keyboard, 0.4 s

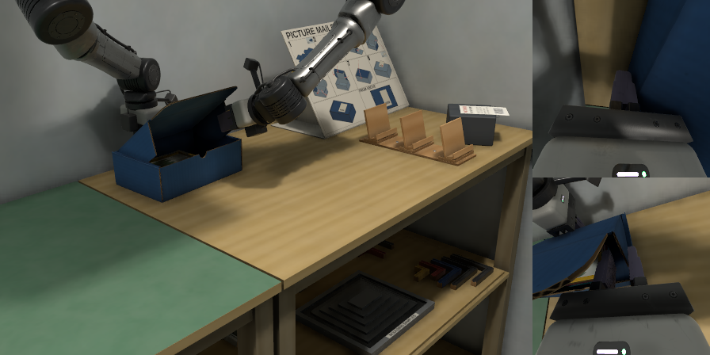R -88 371 1272, -66 42 62, 71 8 70, 22. L -280 438 1284, 0 100 0, 75 0 -66, 0. Base. Camera 488, -1 37 93, 100 2 0

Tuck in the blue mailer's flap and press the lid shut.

R> d39 r30 s41 k3 q1 l5
